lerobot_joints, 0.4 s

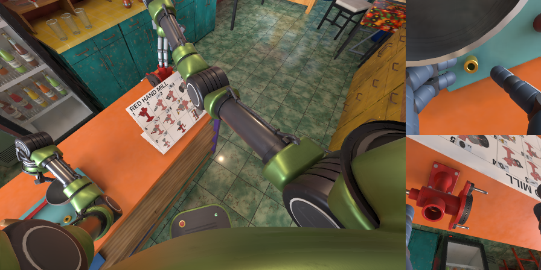R joints -18 72 46 -18 -89 -145, 785 -14 348, -9 8 -99, -93 34 11, 126, tips 0 -75 146, 12 74 147, -12 74 147. L joints 35 18 94 -40 -99 -127, 433 563 64, -14 -3 -99, -22 98 0, 36, tips 0 27 146, 12 -26 146, -12 -26 147. Torso joints 653. Base. Camera 101 -13 782, 49 -12 -87, -23 -97 0
{"right_j1.pos": -17.8, "right_j2.pos": 71.6, "right_j3.pos": 46.4, "right_j4.pos": -18.1, "right_j5.pos": -89.1, "right_j6.pos": -145.3, "right_grip.pos": 100, "right_thumb_x.pos": 0.0, "right_thumb_y.pos": -74.9, "right_thumb_z.pos": 145.6, "right_index_x.pos": 11.5, "right_index_y.pos": 73.6, "right_index_z.pos": 146.7, "right_middle_x.pos": -11.5, "right_middle_y.pos": 73.6, "right_middle_z.pos": 146.7, "left_j1.pos": 35.2, "left_j2.pos": 18.2, "left_j3.pos": 94.3, "left_j4.pos": -39.9, "left_j5.pos": -98.9, "left_j6.pos": -126.5, "left_grip.pos": 29, "left_thumb_x.pos": 0.0, "left_thumb_y.pos": 27.3, "left_thumb_z.pos": 145.5, "left_index_x.pos": 11.5, "left_index_y.pos": -25.8, "left_index_z.pos": 146.2, "left_middle_x.pos": -11.5, "left_middle_y.pos": -26.1, "left_middle_z.pos": 146.6, "t1.pos": 653.1, "forward.pos": 0.0, "left.pos": 0.0, "turn_left.pos": 0.0}

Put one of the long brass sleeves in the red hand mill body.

{"right_j1.pos": -17.8, "right_j2.pos": 71.6, "right_j3.pos": 46.4, "right_j4.pos": -18.1, "right_j5.pos": -89.1, "right_j6.pos": -145.3, "right_grip.pos": 100, "right_thumb_x.pos": 0.0, "right_thumb_y.pos": -74.8, "right_thumb_z.pos": 145.6, "right_index_x.pos": 11.5, "right_index_y.pos": 73.6, "right_index_z.pos": 146.8, "right_middle_x.pos": -11.5, "right_middle_y.pos": 73.6, "right_middle_z.pos": 146.8, "left_j1.pos": 35.0, "left_j2.pos": 17.8, "left_j3.pos": 91.6, "left_j4.pos": -39.6, "left_j5.pos": -96.6, "left_j6.pos": -124.3, "left_grip.pos": 18, "left_thumb_x.pos": 0.0, "left_thumb_y.pos": 19.4, "left_thumb_z.pos": 145.5, "left_index_x.pos": 11.5, "left_index_y.pos": -19.8, "left_index_z.pos": 146.2, "left_middle_x.pos": -11.5, "left_middle_y.pos": -18.4, "left_middle_z.pos": 146.7, "t1.pos": 653.1, "forward.pos": 0.0, "left.pos": 0.0, "turn_left.pos": 0.0}
